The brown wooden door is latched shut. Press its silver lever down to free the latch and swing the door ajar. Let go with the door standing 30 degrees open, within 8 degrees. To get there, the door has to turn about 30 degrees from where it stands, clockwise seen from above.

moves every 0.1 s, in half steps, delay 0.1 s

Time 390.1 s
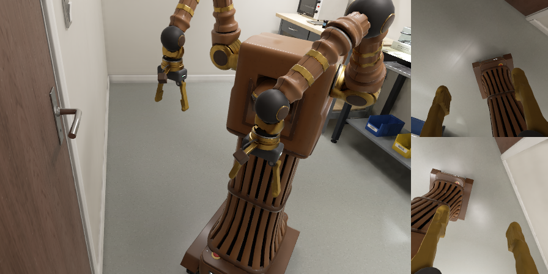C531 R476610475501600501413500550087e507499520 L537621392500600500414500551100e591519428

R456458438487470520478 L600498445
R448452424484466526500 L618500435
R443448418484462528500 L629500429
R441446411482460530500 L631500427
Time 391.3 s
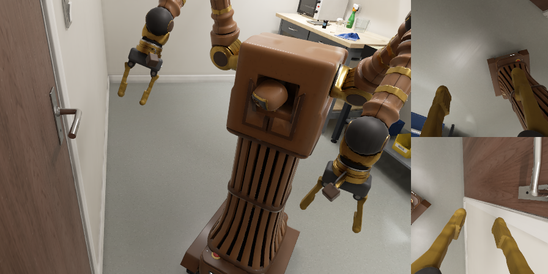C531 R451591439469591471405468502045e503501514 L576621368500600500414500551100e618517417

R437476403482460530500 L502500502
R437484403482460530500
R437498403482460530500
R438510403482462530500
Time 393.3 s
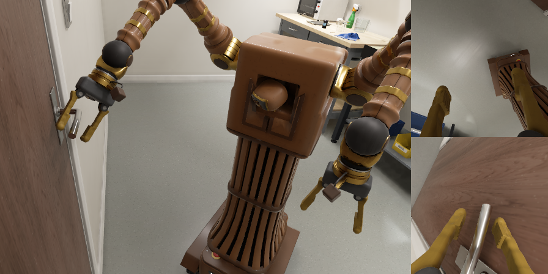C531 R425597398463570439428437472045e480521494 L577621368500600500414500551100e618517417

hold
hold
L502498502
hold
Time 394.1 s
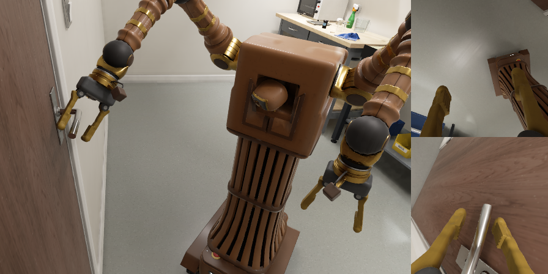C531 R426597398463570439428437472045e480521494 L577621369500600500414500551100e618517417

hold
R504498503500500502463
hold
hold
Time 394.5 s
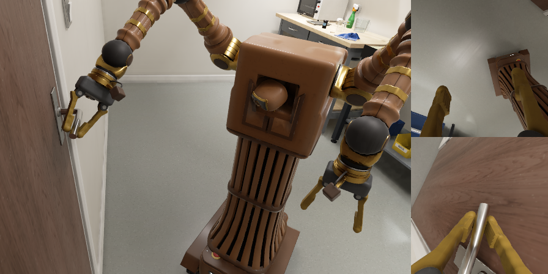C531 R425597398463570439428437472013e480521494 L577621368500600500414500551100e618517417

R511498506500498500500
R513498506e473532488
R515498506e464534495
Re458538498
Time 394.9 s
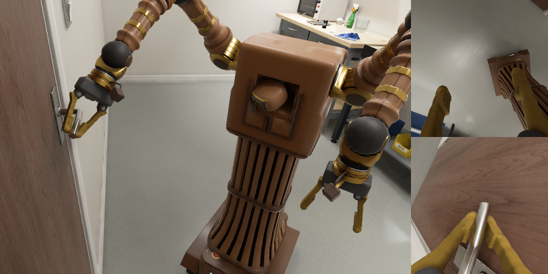C531 R424597398462569439428436472009e480521494 L577621368500600500414500551100e618517417

Re451542503
R517498506e447546507
Re440552510
Re436558513
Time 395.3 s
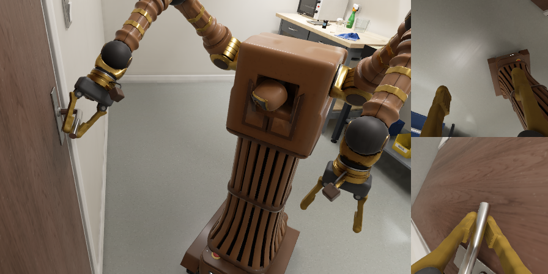C531 R424597398462569439428436472009e476522497 L577621368500600500414500551100e618517417

Re429568515
R517498508e427574516
R515498508e429582515 Le489526474
Re434586509
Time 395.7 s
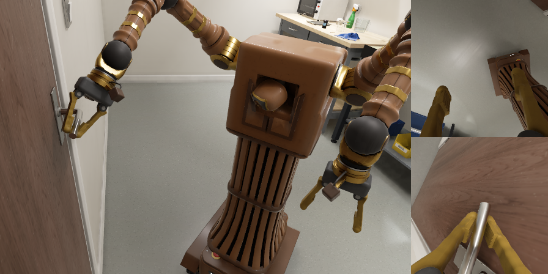C531 R424597398462570439428436472009e468527502 L577621368500600500414500551100e618517417

R513500508502498500500e446584499
R511504508508498501500
R509512507516498504500
R509524511529498508500
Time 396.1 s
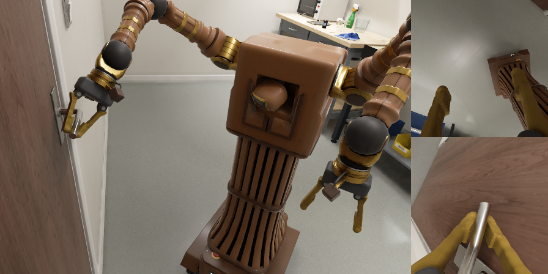C531 R424597398462570440428436472009e459537507 L577621368500600500414500551100e619517417

R508532513541498512500
R506538517549498513500
R505540521551498513500
R505540523551498513500
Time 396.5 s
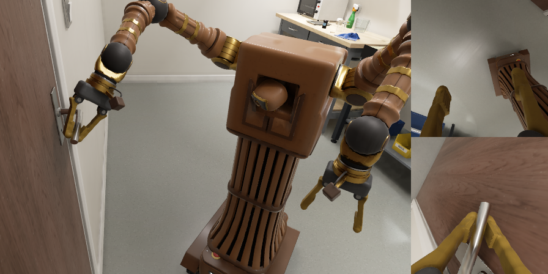C531 R424601399458578453431439460008e461538501 L577621368500600500414500551100e619517417

R506540527553500513500
R514538530553500513500
R530534532549504511500
R566524531535508507500
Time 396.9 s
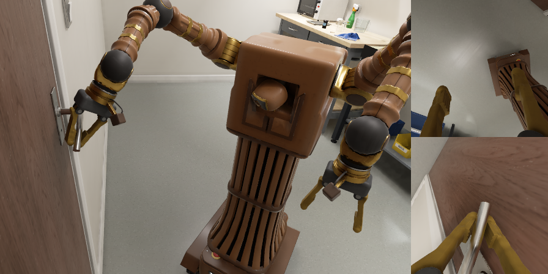C531 R423607402452584476435447445008e466539491 L577621368500600500414500551100e619517417

R599514528520514505500
R622508521508520501500
R635502514498522500500e548492456
R637496504488522498500e546490462
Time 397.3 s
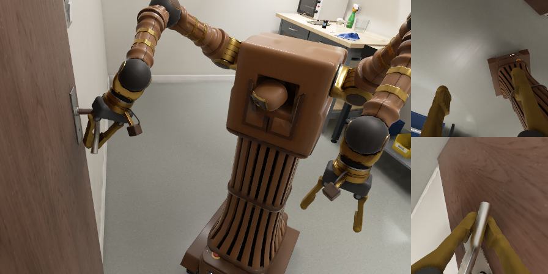C531 R435609406448585491433453442008e473536486 L577620369500600500414500551100e619517417

R636490494476522497500e545488468
R635484488468522496500e546484470
R634480482464522497500e553484469
R634476478462522497500e559484464
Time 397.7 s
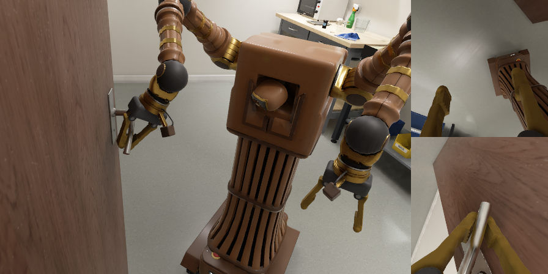C531 R455608406448585489426449456007e480529484 L577620369500600500414500551100e619517417

R632476476462522499500e568486461
R633474472462522501500e574490458
R633472470462522501500
R632470467459522503500
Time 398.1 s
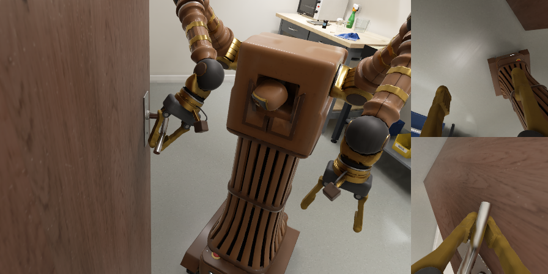C531 R475604402446581478422442476007e490523482 L577620369500600500414500551100e619517417

R628470465461522505500
R617472467463520505500e581516450
R603476470469518504500e565526452
R578482478475512503500e544528460
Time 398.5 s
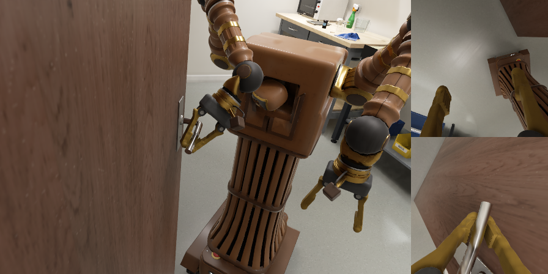C531 R495599396440574469422437499006e506519478 L577620369500600500414500551100e619517417

R550486487484508502500e531528466
R527492496e514524474
Re501522478
hold
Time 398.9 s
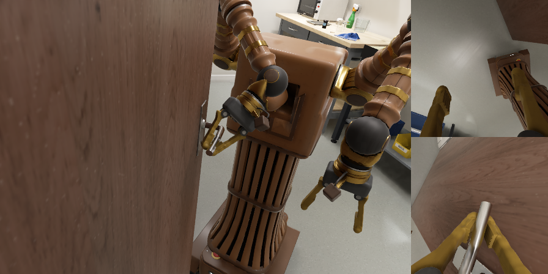C531 R505598393437570465423436510006e513520475 L577621368500600500414500551100e619517417

hold
hold
R503490505498500502539
R505488505
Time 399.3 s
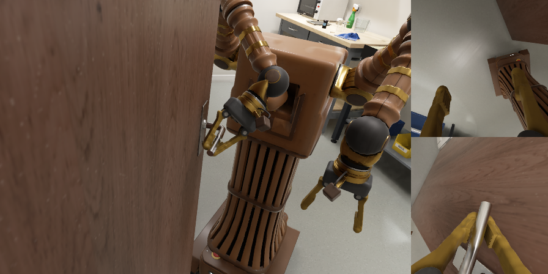C531 R505598392437570465423436510006e513520474 L577621368500600500414500551100e619517417

R509482505
R518482504
R532462504
R548442504
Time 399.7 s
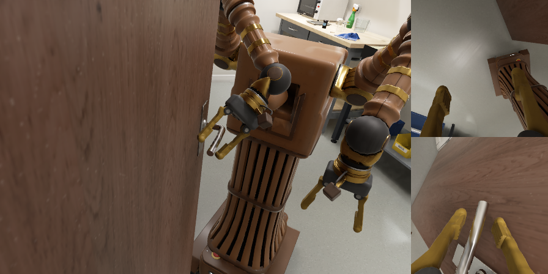C531 R506595393437569464424436511045e514519475 L577621369500600500414500551100e619517417

R560426506e519504493
R562422506e521506493
R552436505e516510488
R540452505
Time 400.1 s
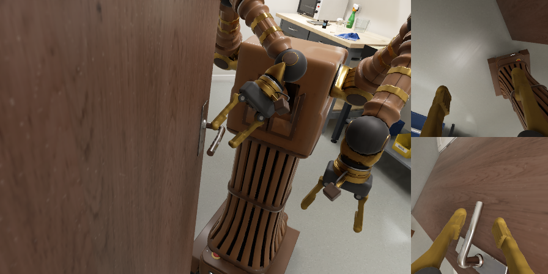C531 R514586393437569464424436511045e518517477 L577621369500600500414500551100e619517417

R524470503
hold
hold
hold
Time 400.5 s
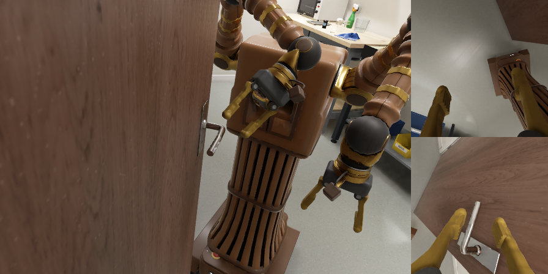C531 R519580393437569464424436511045e521516478 L577620368500600500414500551100e619517417

hold
hold
hold
R499498504
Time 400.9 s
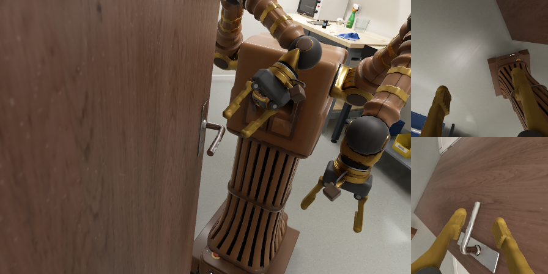C531 R519579393437569464424436511045e521516478 L577621368500600500414500551100e619517417

hold
hold
hold
hold
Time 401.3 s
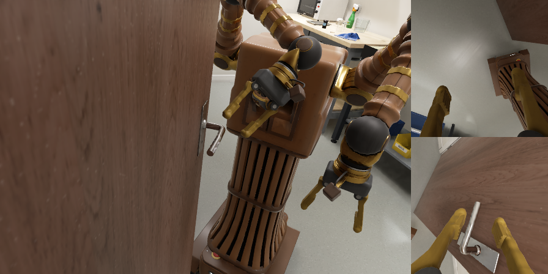C531 R519579393437569464424436511045e521516478 L577621368500600500414500551100e619517417

done
